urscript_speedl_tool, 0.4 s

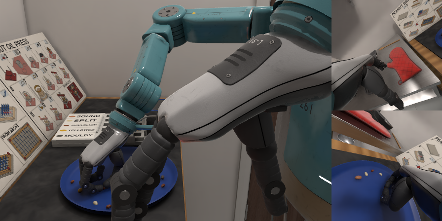R -134 380 531, -4 100 -3, -80 -5 -60, 0, tips 18 37 105, 20 53 108, 7 44 70. L 32 155 189, 0 100 0, 98 0 21, 96, tips 15 12 123, 21 -106 124, 4 -106 125. Base. Camera 391, 0 35 94, 100 0 0

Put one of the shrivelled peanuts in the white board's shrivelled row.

speedl(in_tool([-0.009, 0.001, -0.027, 0.00, 0.00, 0.00]), a=5) # right
rq_move(255) # right
set_thumb([0.000, 0.000, 0.000]) # right
set_index([0.000, 0.000, 0.000]) # right
set_middle([0.000, 0.000, -0.007]) # right
speedl(in_tool([0.000, 0.000, 0.000, 0.00, 0.00, 0.00]), a=5) # left
rq_move(0) # left
set_thumb([0.000, 0.000, 0.000]) # left
set_index([0.000, 0.000, 0.000]) # left
set_middle([0.000, 0.000, 0.000]) # left
set_base([0.000, 0.000, 0.000])
